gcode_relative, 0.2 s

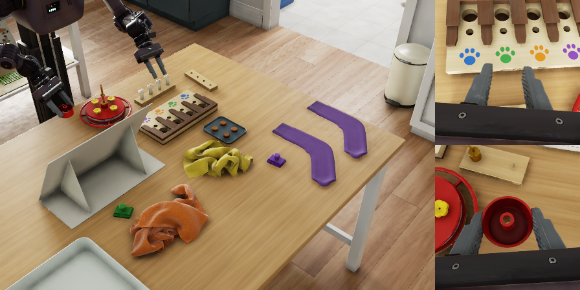R 451 -263 926, 65 17 -74, 26 -97 1, 55. L 554 137 937, 70 -12 -71, -17 -99 0, 36. Base. Camera 1961 -1112 2112, -50 58 -64, 76 65 0

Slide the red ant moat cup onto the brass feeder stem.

T1 G91 G1 X-4.8 Y27.9 Z20.1 A0.3 B0.1 C13.2 S45.7
